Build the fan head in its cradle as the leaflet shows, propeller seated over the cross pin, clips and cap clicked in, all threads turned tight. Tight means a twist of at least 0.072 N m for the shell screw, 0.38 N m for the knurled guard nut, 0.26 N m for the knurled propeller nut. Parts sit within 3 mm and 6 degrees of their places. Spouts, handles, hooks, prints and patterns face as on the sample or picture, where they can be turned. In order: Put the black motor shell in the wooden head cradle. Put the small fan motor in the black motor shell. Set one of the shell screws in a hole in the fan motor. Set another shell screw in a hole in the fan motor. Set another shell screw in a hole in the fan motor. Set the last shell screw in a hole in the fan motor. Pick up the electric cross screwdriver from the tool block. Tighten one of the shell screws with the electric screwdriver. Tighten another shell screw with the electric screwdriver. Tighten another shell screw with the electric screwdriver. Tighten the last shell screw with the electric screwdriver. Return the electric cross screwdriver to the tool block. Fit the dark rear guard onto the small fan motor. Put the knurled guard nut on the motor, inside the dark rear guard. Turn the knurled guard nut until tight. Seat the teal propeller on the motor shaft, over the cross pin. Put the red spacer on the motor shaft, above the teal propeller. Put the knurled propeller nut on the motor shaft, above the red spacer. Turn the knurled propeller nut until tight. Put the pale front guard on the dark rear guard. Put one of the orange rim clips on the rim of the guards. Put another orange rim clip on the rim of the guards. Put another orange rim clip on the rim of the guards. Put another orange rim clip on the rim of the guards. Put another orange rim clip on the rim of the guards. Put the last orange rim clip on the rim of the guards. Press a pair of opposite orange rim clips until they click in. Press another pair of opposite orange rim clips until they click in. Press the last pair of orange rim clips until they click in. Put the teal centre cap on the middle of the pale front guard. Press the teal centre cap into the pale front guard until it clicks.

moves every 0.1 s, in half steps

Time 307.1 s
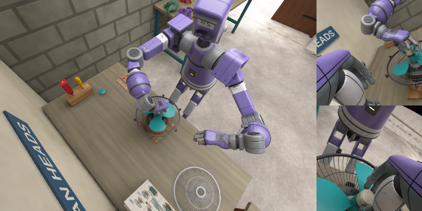C559 R516705359501600500587499550034t515522624i523571625m506571625r490540566e479652412 L563673304470595508592531475028t515475624i524431625m506432625r490460566e641677333

R498500500t500504500i500495500m500495500
Rt500504500i500495500m500495500
R498502500500500502500t500499500i501500500m500495500
Ri500501500m500495500
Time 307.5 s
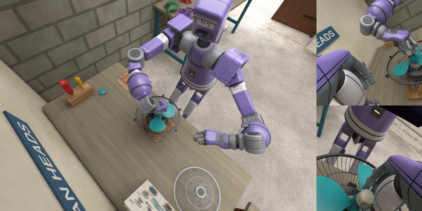C559 R516705359500600500583500556025t515526624i524567626m506565626r490540566e479652411 L563673305470595508592531475028t515475624i524431625m506432625r490460566e641677333

R498502500500528500500t501506499i500496499m500498499
R498502500500568500500t501514497i499492498m500495497r500500498e459500553
R496502501500598500500t502520495i499490498m500492496r500500497
R498500500500606500500m500491496
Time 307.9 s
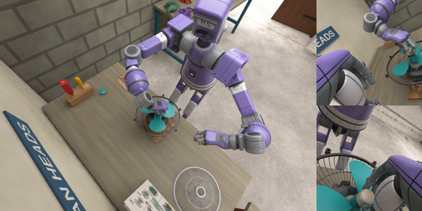C559 R515705359499600500598501522022t514528624i524566625m506564625r490540564e473652419 L563673304470595508592531475028t515475624i524431625m506432625r490460566e641677333

R498500500500610500500i498490497m500490496r500500497e450490588
R498500500498608500500r500500497
R498500502498604498500e467466574
R500500502498594498500t503518495r500500497
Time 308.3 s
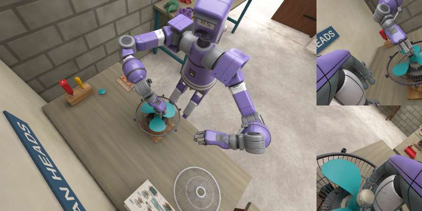C559 R515705359499600500587501450022t514528624i524565625m506563625r490540561e465648435 L563673305470595508592531475028t515475624i524431625m506432625r490460566e641678333

R500500502498590498500
R500500502498586498500e492470527
R500500502500580498500t504518495m499491497r500501498
R502502502500582498500
